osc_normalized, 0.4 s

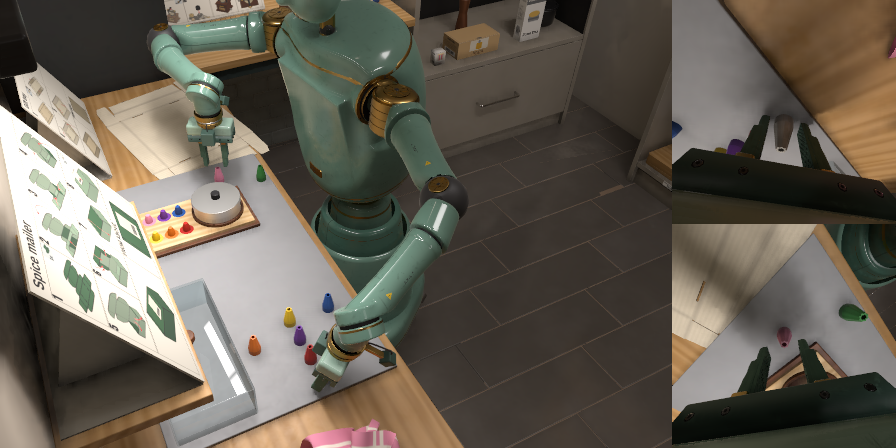R 395 -109 79, 0 0 -100, -79 61 0, 39. L 512 569 28, 18 -29 -94, 85 53 0, 40. Base. Camera 905 1192 1084, -42 -61 -67, -82 57 0

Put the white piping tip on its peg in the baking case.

[0.000, 0.000, 0.000, 0.000, 0.000, 0.000, 0.29, 0.004, 0.002, 0.007, 0.000, 0.000, 0.000, 0.61, 0.000, 0.000, 0.000]
